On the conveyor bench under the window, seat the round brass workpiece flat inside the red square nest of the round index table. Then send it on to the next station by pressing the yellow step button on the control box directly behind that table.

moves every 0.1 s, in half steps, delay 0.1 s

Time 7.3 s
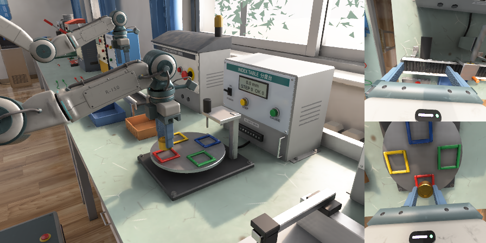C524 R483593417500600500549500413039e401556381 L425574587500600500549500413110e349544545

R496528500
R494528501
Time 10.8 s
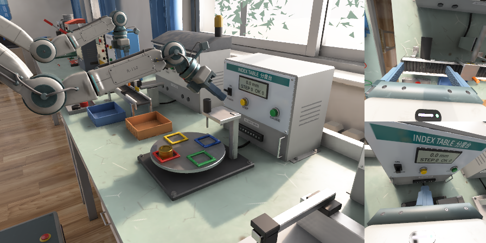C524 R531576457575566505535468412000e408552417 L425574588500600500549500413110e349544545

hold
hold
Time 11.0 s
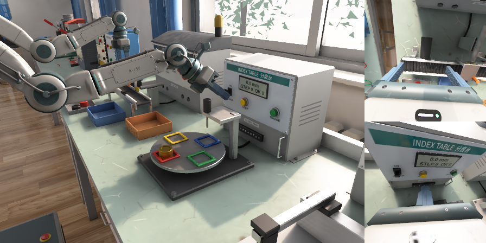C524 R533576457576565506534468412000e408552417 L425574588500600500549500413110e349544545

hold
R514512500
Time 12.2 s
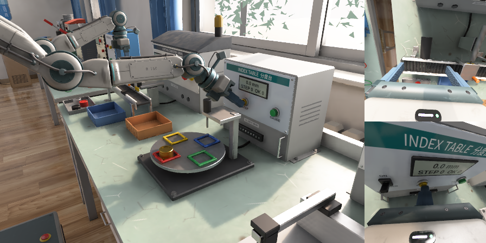C524 R546583460576564506534467412000e419539424 L425574588500600500549500413110e349544545

hold
hold
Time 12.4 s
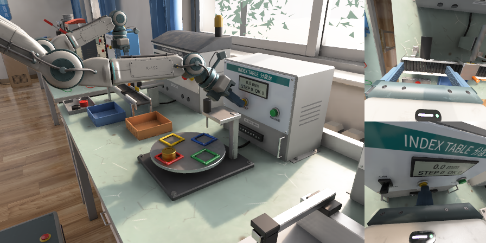C524 R546583460576564506534467412000e419539424 L425573587500600500549500413110e349544545

hold
R477492491500502500500
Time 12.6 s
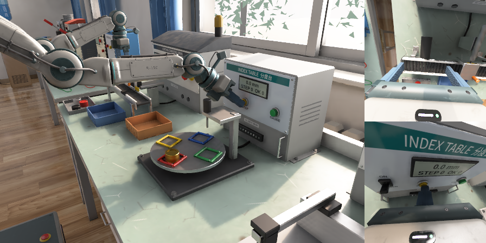C524 R546583460576564506534467412000e419538424 L425573587500600500549500413110e349544545

R449484480500502504530
R416462474500500514500
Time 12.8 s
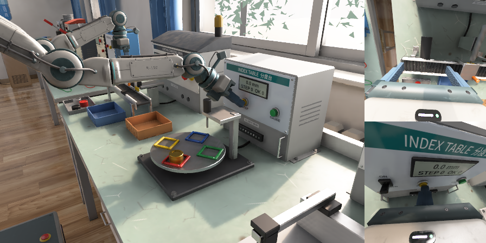C524 R546583460576564506534467412000e419539424 L425573587500600500549500413110e349544545

R394438473499500524540
R380418475498500532540
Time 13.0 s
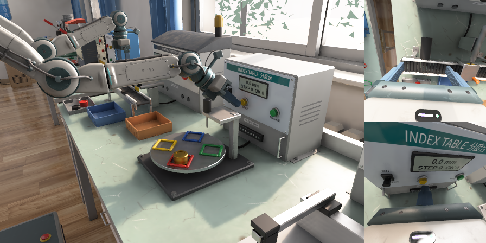C524 R541582458575566505535468412000e415545421 L425574588500600500549500413110e349544545

R374412477497500539540
R374412479497500541540
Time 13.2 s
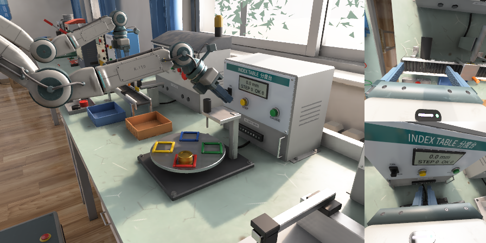C524 R532576456569572505537471412021e411550417 L425574588500600500549500413110e349544545

R377414481497498541540
R387420482497498539500
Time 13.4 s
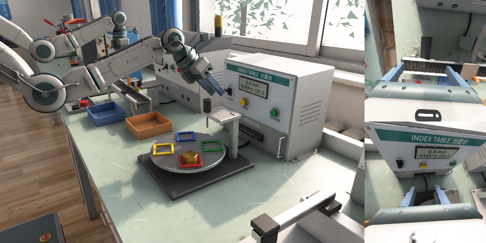C524 R522569454562579505540474412060e409551415 L425573587500600500549500413110e349544545

R401428482496498533500
R430450487497500523500
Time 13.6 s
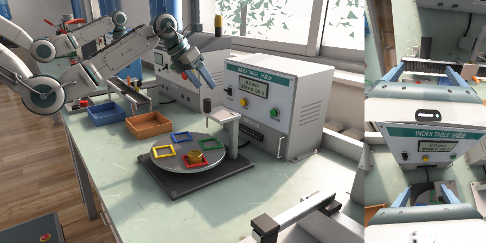C524 R513563453553585504543478412080e409552413 L425574588500600500549500413110e349544545

hold
hold
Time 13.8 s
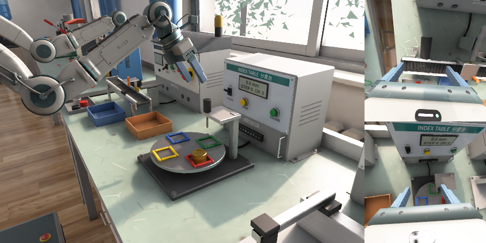C524 R507558452547588504544480413080e409552413 L425574588500600500549500413110e349544545

hold
hold
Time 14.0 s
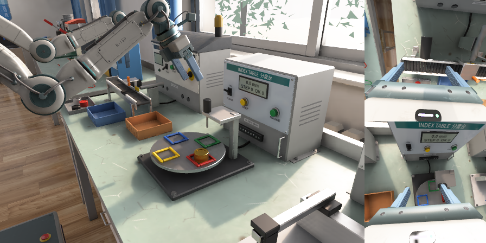C524 R505557451545589503545481413080e409552413 L425574588500600500549500413110e349544545

hold
hold
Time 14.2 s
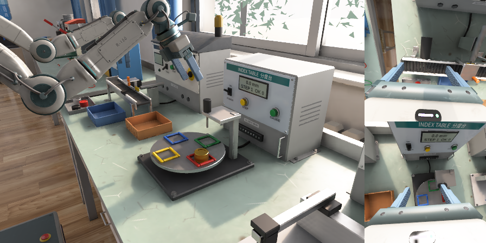C524 R505557451544590503545481413080e409552413 L425574588500600500549500413110e349544545

hold
hold
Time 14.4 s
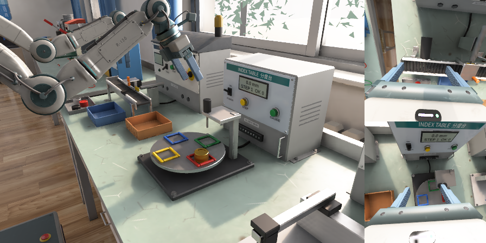C524 R505557451544590503545481413080e409552413 L425574588500600500549500413110e349544545

R498496500
hold
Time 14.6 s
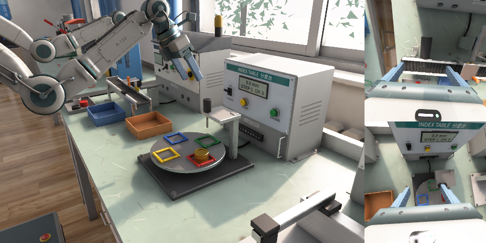C524 R505557451544590503545481413080e409552413 L425574588500600500549500413110e349544545

hold
hold
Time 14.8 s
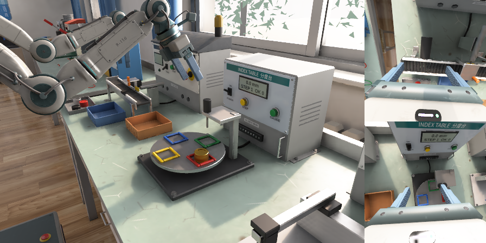C524 R505557451544590503545481413080e410551413 L425574588500600500549500413110e349544545

done
